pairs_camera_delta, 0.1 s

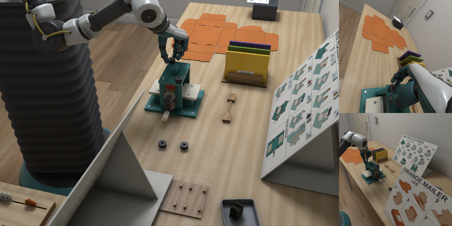R 7 -181 1187, 2 80 60, 75 -40 53, 26, tips 15 26 125, 24 67 126, 6 67 125, -10 40 66, -22 39 59. Base. Camera 720, -1 -79 -61

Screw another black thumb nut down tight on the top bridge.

position x=+1 y=-1 z=+0 rotation rx=+0.7 ry=-22.3 rz=-16.8 grip=-8 thumb thumb_x=+0 thumb_y=+5 thumb_z=+0 index index_x=+0 index_y=-6 index_z=+0 middle middle_x=+0 middle_y=-5 middle_z=+0 ring ring_x=+0 ring_y=+0 ring_z=+0 little little_x=+0 little_y=+0 little_z=+0 | base forward=+0 left=+0 turn_left=+0.0
